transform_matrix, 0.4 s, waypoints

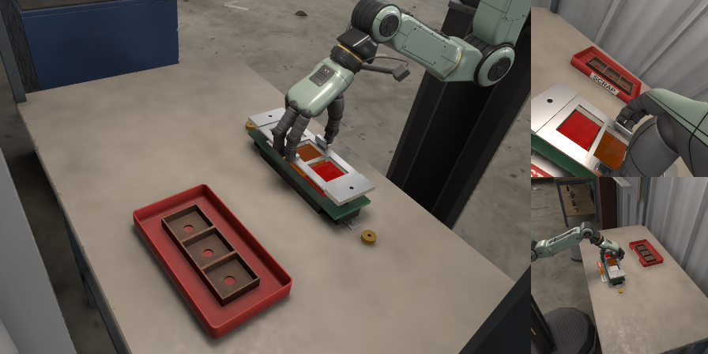R 454 -137 89, 0 0 -100, 97 -26 0, 87, tips 20 4 149, 31 110 150, 9 110 150, -13 51 67. Base. Camera 1071 214 597, -61 -44 -65, -65 75 10
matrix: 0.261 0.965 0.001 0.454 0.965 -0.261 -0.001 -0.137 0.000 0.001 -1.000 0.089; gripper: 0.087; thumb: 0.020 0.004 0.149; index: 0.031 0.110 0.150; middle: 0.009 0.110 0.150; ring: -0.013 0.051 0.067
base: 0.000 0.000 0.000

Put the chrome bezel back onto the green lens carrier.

matrix: 0.253 0.968 0.001 0.452 0.968 -0.253 0.000 -0.136 0.000 0.001 -1.000 0.081; gripper: 0.072; thumb: 0.020 0.023 0.149; index: 0.030 0.101 0.151; middle: 0.008 0.099 0.149
